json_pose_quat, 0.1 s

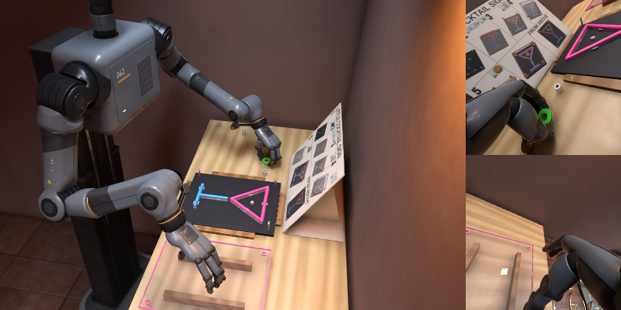R 481 -335 170, 0 1 -100, 97 -26 0, 96, tips 17 -13 122, 29 106 123, 6 107 125, -18 107 121. L 439 341 17, -1 -1 -100, -95 32 0, 27, tips 16 -23 123, 25 -67 125, 6 -67 124, -13 -40 63. Base. Camera 798 -937 1006, -29 75 -59, 93 37 1
{"right": {"position": [0.481, -0.335, 0.170], "rotation": [0.004, -0.794, -0.608, -0.004], "gripper": 0.096, "thumb": [0.017, -0.013, 0.122], "index": [0.029, 0.106, 0.123], "middle": [0.006, 0.107, 0.125], "ring": [-0.018, 0.107, 0.121]}, "left": {"position": [0.439, 0.341, 0.017], "rotation": [0.005, 0.583, -0.813, 0.001], "gripper": 0.027, "thumb": [0.016, -0.023, 0.123], "index": [0.025, -0.067, 0.125], "middle": [0.006, -0.067, 0.124], "ring": [-0.013, -0.040, 0.063]}, "base": [0.000, 0.000, 0.000]}

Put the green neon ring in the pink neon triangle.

{"right": {"index": [0.029, 0.106, 0.124]}, "left": {"position": [0.440, 0.342, 0.045], "rotation": [0.004, 0.583, -0.813, 0.001], "gripper": 0.012, "thumb": [0.018, -0.043, 0.118], "index": [0.024, -0.056, 0.122], "middle": [0.006, -0.058, 0.121], "ring": [-0.013, -0.040, 0.060]}}
